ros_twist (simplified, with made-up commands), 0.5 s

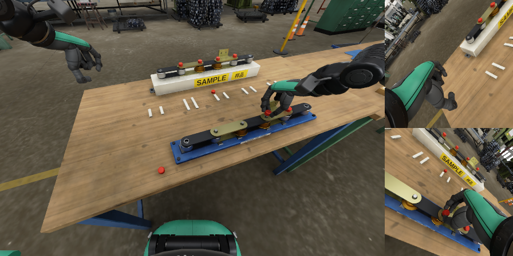R 487 -263 91, 1 0 -100, 94 34 1, 13, tips 14 32 124, 23 61 125, 6 58 125, -10 43 56, -22 41 51. L 545 309 182, 0 0 -100, -100 1 0, 30, tips 16 -16 107, 16 -77 107, 6 -44 74, -10 -40 66, -22 -39 60. Base. Head 0 40. Camera 161 0 391, 64 0 -77, 0 -100 0

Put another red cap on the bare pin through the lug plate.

right_twist: {linear: {x: 0.002, y: -0.003, z: -0.024}, angular: {x: 0.00, y: 0.00, z: 0.00}}
right_gripper: {position: 0.000}
right_thumb: {thumb_x: 0.000, thumb_y: 0.000, thumb_z: 0.000}
right_index: {index_x: 0.000, index_y: 0.000, index_z: 0.000}
right_middle: {middle_x: 0.000, middle_y: 0.000, middle_z: 0.000}
right_ring: {ring_x: 0.000, ring_y: 0.000, ring_z: 0.000}
right_little: {little_x: 0.000, little_y: 0.000, little_z: 0.000}
left_twist: {linear: {x: 0.000, y: 0.000, z: 0.000}, angular: {x: 0.00, y: 0.00, z: 0.00}}
left_gripper: {position: 0.030}
left_thumb: {thumb_x: 0.000, thumb_y: 0.000, thumb_z: 0.000}
left_index: {index_x: 0.000, index_y: 0.000, index_z: 0.000}
left_middle: {middle_x: 0.000, middle_y: 0.000, middle_z: 0.000}
left_ring: {ring_x: 0.000, ring_y: 0.000, ring_z: 0.000}
left_little: {little_x: 0.000, little_y: 0.000, little_z: 0.000}
cmd_vel: {linear: {x: 0.000, y: 0.000}, angular: {z: 0.000}}
head: {pan: 0.00, tilt: 0.00}
